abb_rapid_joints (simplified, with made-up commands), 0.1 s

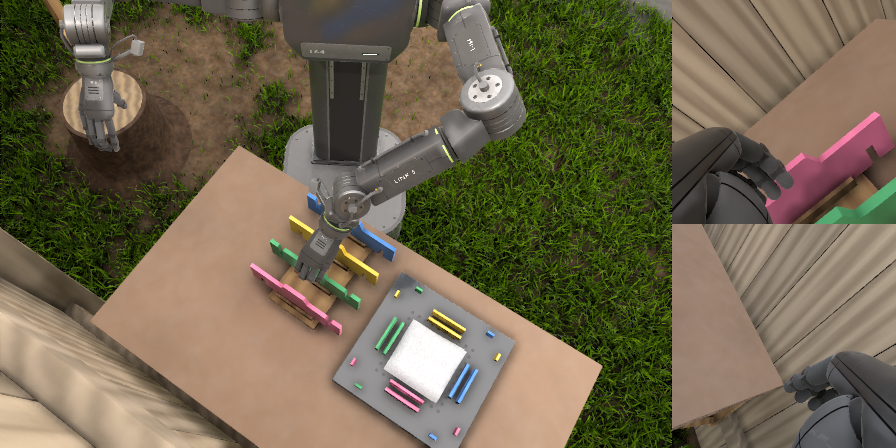R joints -61 69 89 126 87 -81 16, 354 -446 289, 0 0 -100, 100 0 0, 81, tips 13 -10 103, 18 89 104, 3 90 105, -11 90 102, -24 88 86. L joints 106 14 -121 90 75 -34 58, 564 -46 145, -4 -6 -100, -84 54 0, 41, tips 12 -13 104, 18 -66 105, 3 -66 105, -10 -67 102, -23 -69 91. Torso joints 713. Base. Camera 948 23 1249, -39 -2 -92, -6 100 0
T_ROB_R: MoveAbsJ [-61.3,69.3,88.7,126.4,87.0,-81.0,15.9], v10, fine, tool0;
T_ROB_R: g_MoveTo 80.6;
T_ROB_R: Set_thumb [12.5,-10.3,103.3];
T_ROB_R: Set_index [17.8,89.0,104.3];
T_ROB_R: Set_middle [3.3,89.6,105.3];
T_ROB_R: Set_ring [-10.6,89.9,102.2];
T_ROB_R: Set_little [-23.7,87.8,85.8];
T_ROB_L: MoveAbsJ [106.1,14.4,-121.5,90.3,75.2,-34.5,58.5], v10, fine, tool0;
T_ROB_L: g_MoveTo 41.1;
T_ROB_L: Set_thumb [12.1,-12.5,104.0];
T_ROB_L: Set_index [17.6,-66.3,105.2];
T_ROB_L: Set_middle [3.4,-66.2,104.8];
T_ROB_L: Set_ring [-10.4,-67.5,102.2];
T_ROB_L: Set_little [-22.9,-68.6,91.5];
Set_torso [713.4];
Set_base [0.0,0.0,0.0];

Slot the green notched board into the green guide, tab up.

T_ROB_L: MoveAbsJ [105.7,14.3,-121.6,90.1,74.6,-34.3,58.8], v20, fine, tool0;
T_ROB_L: g_MoveTo 40.0;
T_ROB_L: Set_thumb [12.6,-13.9,104.0];
T_ROB_L: Set_index [17.6,-64.9,105.2];
T_ROB_L: Set_middle [3.4,-65.2,104.8];
T_ROB_L: Set_ring [-10.4,-65.9,102.2];
T_ROB_L: Set_little [-22.9,-66.6,91.5];
Set_base [0.1,0.1,0.0];
